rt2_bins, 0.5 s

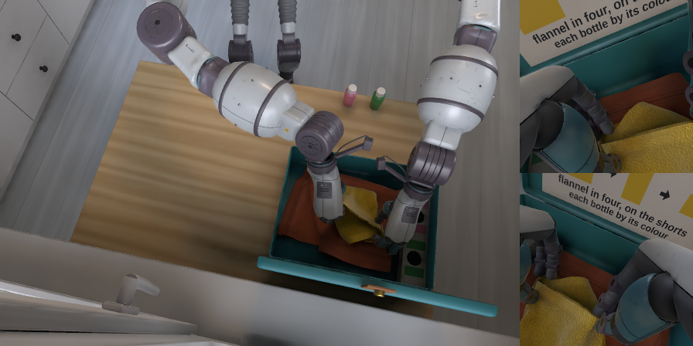R 909 194 868, -12 26 -96, 97 -16 -16, 0, tips 20 49 154, 31 63 155, 8 58 153. L 955 309 820, -11 -16 -98, -99 9 9, 28, tips 22 -34 153, 30 -82 155, 6 -83 155. Camera 1217 38 1873, -37 -4 -93, 0 100 -4

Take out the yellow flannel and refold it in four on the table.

0 128 128 128 128 128 128 255 128 128 128 128 128 128 128 128 128 125 128 128 128 128 128 252 129 109 122 128 140 124 128 134 126
